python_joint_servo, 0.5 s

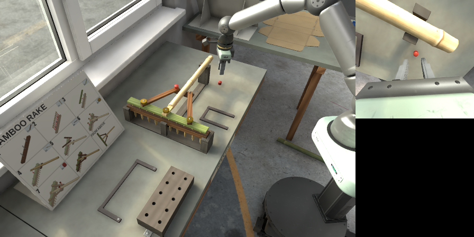R joints 62 45 22 84 -18 55 -32, 448 -438 89, 1 1 -100, -5 -100 -1, 31. Torso joints 475. Camera 743 625 878, -6 -69 -72, -100 8 0
arm.servo_j([1.074, 0.783, 0.385, 1.463, -0.313, 0.951, -0.555])
arm.gripper.move(0.031)
torso.move(0.475)

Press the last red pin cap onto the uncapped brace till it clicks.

arm.servo_j([1.054, 0.834, 0.352, 1.474, -0.337, 0.894, -0.535])
